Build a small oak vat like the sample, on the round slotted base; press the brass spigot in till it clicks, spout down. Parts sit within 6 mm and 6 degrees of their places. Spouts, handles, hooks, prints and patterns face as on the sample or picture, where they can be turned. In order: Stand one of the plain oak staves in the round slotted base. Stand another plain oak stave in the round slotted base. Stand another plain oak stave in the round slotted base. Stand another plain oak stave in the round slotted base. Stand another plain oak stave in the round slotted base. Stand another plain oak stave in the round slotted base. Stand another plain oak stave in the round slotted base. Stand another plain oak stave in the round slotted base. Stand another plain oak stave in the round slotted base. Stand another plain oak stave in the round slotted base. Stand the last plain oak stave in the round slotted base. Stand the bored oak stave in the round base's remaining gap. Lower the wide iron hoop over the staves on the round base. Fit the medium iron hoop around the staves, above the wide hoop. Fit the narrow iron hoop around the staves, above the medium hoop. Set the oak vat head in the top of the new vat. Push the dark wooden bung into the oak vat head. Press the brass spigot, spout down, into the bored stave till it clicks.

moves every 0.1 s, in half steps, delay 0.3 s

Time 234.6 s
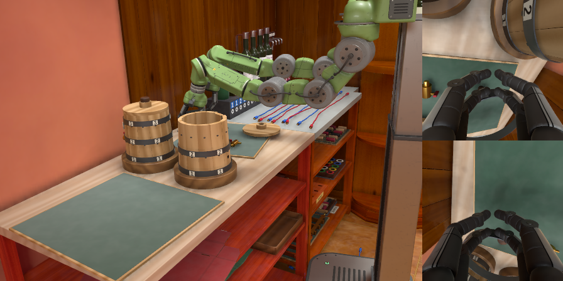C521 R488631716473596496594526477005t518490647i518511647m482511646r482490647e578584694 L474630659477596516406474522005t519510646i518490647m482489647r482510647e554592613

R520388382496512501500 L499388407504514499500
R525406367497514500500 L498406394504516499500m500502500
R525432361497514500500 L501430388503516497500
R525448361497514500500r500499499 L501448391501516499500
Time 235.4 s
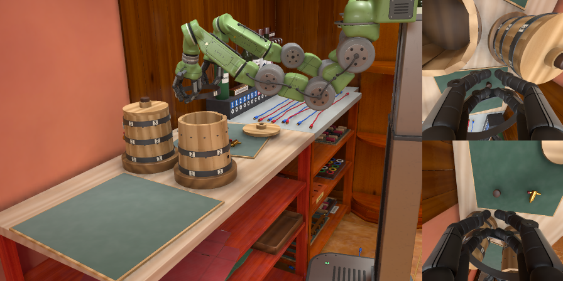C521 R495596679470595495589527463005t518490647i518511647m482511646r482489647e583570679 L472596625482595525411474537005t519510646i518490647m482490647r482511646e548577596

R526502363496514501500r500501500 L502500395503516500500
R525508361496516501500e505510435 L502508395503516500500m500500499
R523512365496516501500e500512435 L504510400501516499500
R523510371497514500500m500502500r500502500e498504436 L502512407501516499500r500500499
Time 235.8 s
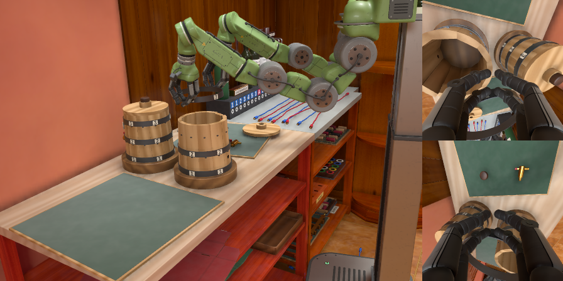C521 R500594654470595499585527454005t518490647i518511647m482509647r482488646e587569666 L472594602486595527415474546005t519510646i518490647m482490647r482511647e548573584

R519508392496510501500 L504510425500514500500
R514508424496508501500 L505510452501508501500m500501500
R510510456 L506512480503504500500m500501501
R507512479 L506512500
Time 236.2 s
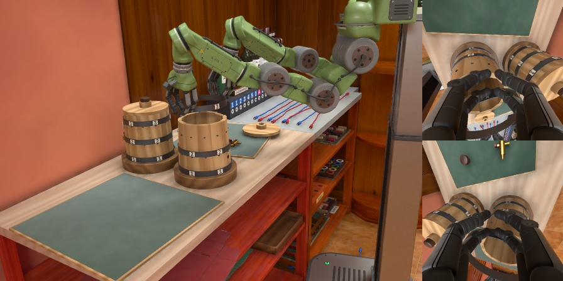C521 R504597629470595502579527445005t518490647i518511647m482510647r482489647e589571653 L471597580489595528421474555005t519510646i518490647m482489646r482510646e547571572

R503510491 L507510510
R501504493
Lr500500501
L506498508
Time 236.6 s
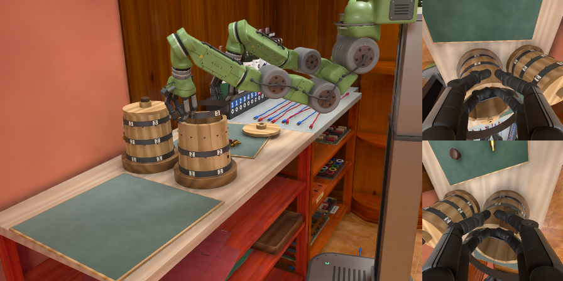C521 R505600622470595503578526443005t518490647i518511647m482511647r482490647e590571648 L471599574490595529422474558005t519510646i518490647m482490647r482511646e546573568

Lm500499500
hold
hold
R500498494 L507500513
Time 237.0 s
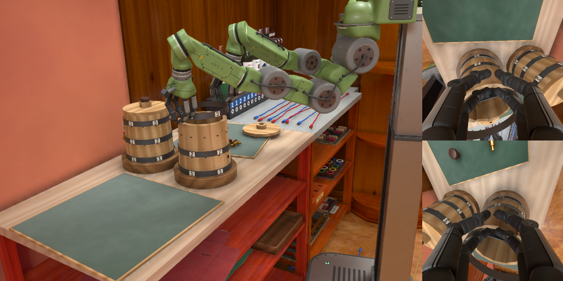C521 R506600622470595503578526443005t518490647i518511647m482511647r482490647e590572648 L471600574490595529422474558005t519510646i518490647m482490647r482511647e547573568

R500508494500500506500 L507512513504500504500
R501522493501500510500m500500501r500500499e501514496 L506526511507500507500e510538499
R503528491e507510496 L507532510m500501500e510536499
R503524491499500504500 L507528510
R501512493 L507518510503500500500
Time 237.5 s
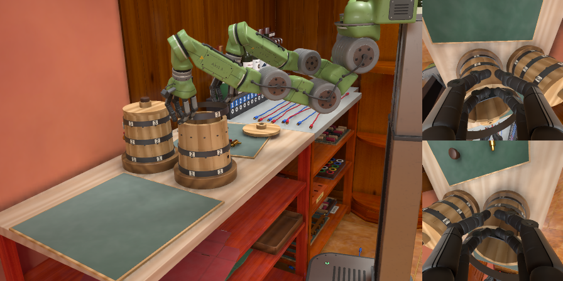C521 R505601622469595503578527443005t518490647i518511647m482511646r482490647e590573648 L471601574488595529423473557005t519510646i518490647m482489647r482510647e547575568

L506506511
R499498493497500503500
Rr500501500 Lr500500499
R501494493
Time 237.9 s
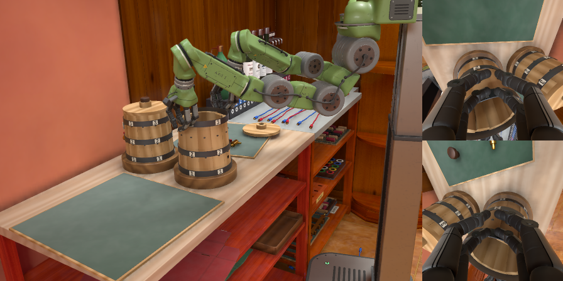C521 R505607622467594505577530443005t518490647i518511647m482510647r482489646e592576649 L471607574486594531423470557005t519510646i518490647m482489647r482511647e548581568

Rm500501500
R501496493 L506500511
R500504492r500501500 L504508510
R500512492 L504516510r500500501
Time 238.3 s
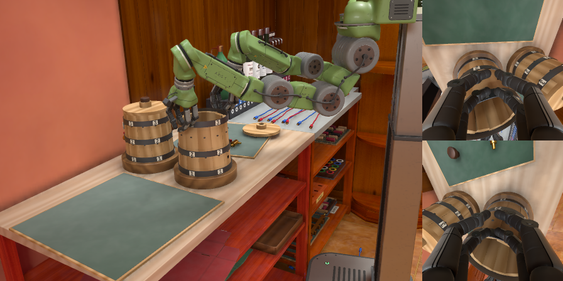C521 R505607622467594505577530444005t518490647i518511647m482510647r482489646e592576649 L471607574486594531423470557005t519510646i518490647m482489647r482511646e548581568

R499516490 L507520513
R499514487 L509518514
R499512487 L509516517
R500510486 L507516518
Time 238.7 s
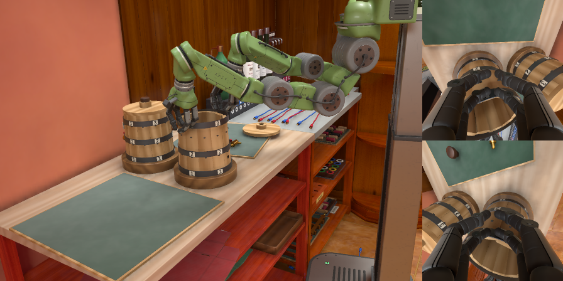C521 R505609622467594505577530443005t518490647i518511647m482511647r482489647e593577649 L471608574486594530423470557005t519510646i518490647m482490647r482511646e548582568

R499506487 Lr500499499
Rr500502499
Lm500499501r500498499
Rr500503499 L507502518
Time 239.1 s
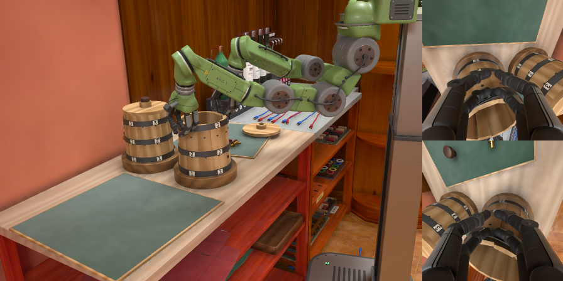C521 R505612622467594506577530444005t518490647i518511647m482510646r482488647e593579649 L471612574486594530423470557005t519510646i518490647m482490646r482512647e549585568

L506502517
R501496496 L504498507m500499501
R506494503497498506500 L501494499507504501500
R506484506506484517500 L500484500514516511500
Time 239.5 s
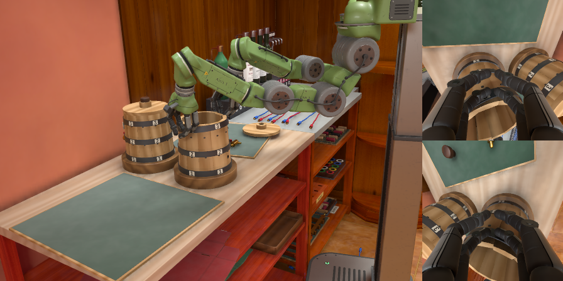C521 R505613622467594506577530444005t518490647i518511647m482511646r482489647e593579649 L471612574486594530423471557005t519510646i518490647m482490646r482511647e549585568

R503476506514472525500r500502499 L500476503520528522500r500501500
R503480503511478520500r500500499 L503480503516522518500
R503490503506490508500m500499500r500499500
L501496501501502501500
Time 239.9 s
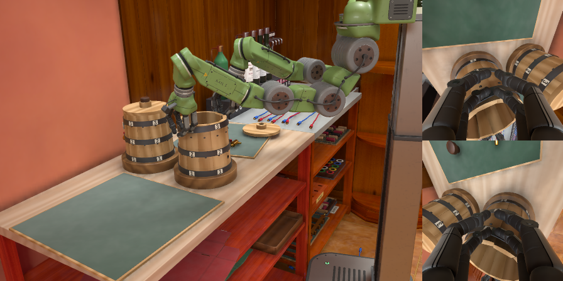C521 R505611622460591505578537450005t518490647i518511647m482511647r482491646e595581649 L470610574484591537429463561005t519510646i518490647m482489647r482510646e549585566

hold
hold
L504498501
hold
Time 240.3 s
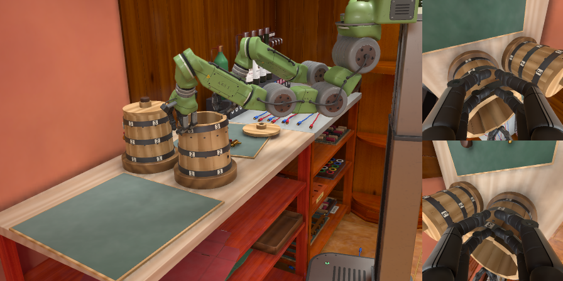C521 R505609622454589505579544458005t518490647i518511647m482510647r482490646e598585650 L470609575482588543437456563005t519510646i518490647m482489647r482511646e549587564

L507498501
L507498504
hold
Lm500501499
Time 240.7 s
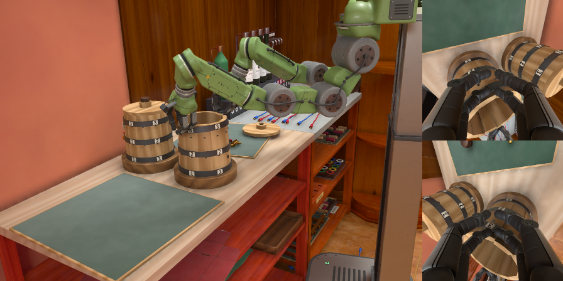C521 R505609622454589505579544457005t518490647i518511647m482510647r482490646e598585650 L470609575482588543436456563005t519510646i518490647m482489647r482511646e549587564

hold
hold
R503498494 L506498508
R500500489 L509500514
R501506490 L510508515
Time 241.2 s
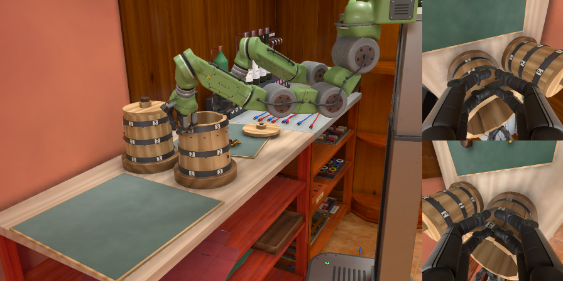C521 R505609622454589505579544457005t518490647i518511647m482510647r482490646e598585650 L470609575482588543436456563005t519510646i518490647m482489647r482511646e550587564

R500512489 L510514515
R500520489 L510524515
R501524490 L509528514m500502500
R501526490 L507528516
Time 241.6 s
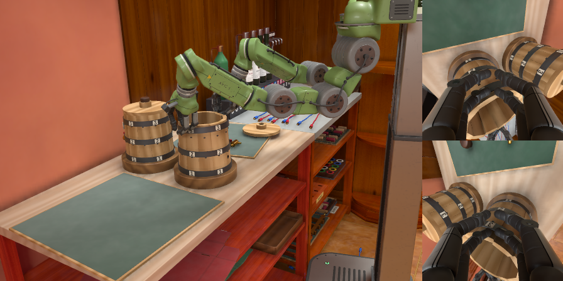C521 R505611622455589507579544458005t518490647i518511647m482511647r482490646e598585649 L471610575481589542437456564005t519510646i518490647m482489646r482511646e550588565

R499530493m500504502 L507526516m500501501r500499500
R496530493m500506503 L506528517
Rm500508504r500501501 L504528518m500498503
R493528493m500509505 Lm500497503r500496500
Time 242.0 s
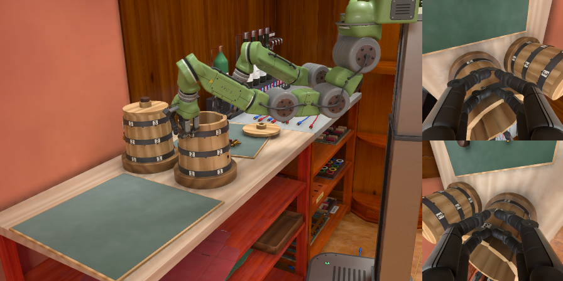C521 R506613622453588506579545458005t518490647i518511646m482505644r482489646e599587650 L471613575480589542437456564005t519510646i518490647m482491645r482512646e551591565

Rm500510505 Lm500496503r500495500
Rm500512506r500502502 Lm500495504r500494500
Rm500513506r500503502e489526492 Lm500494504r500493500
Rm500514506e489526492 Lm500493504
Rm500515506 Lm500492504r500492499
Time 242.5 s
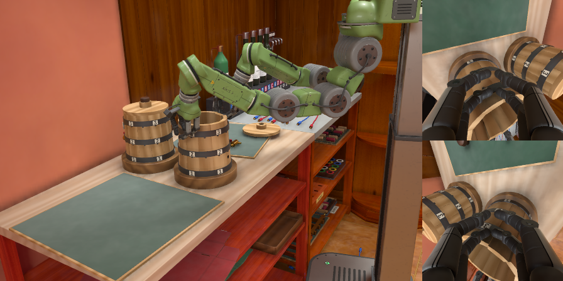C521 R506613622452588505578546457005t518490647i518511647m482505644r482488646e599588650 L472613575480588543437455563005t519510646i518490647m482493645r482514647e551591564

R494530492m500516506 Lr500492499
R496526493t500497499i500502500m500519506r500499501 L502526518t500503500i500497500m500488504r500495499
R501508499t500492500i500508500m500527506r500492501 L501508507t500507500i500493500m500483504r500500499
R507490507t500487500i500513500m500534504r500485501 L500488494m500481504r500501499
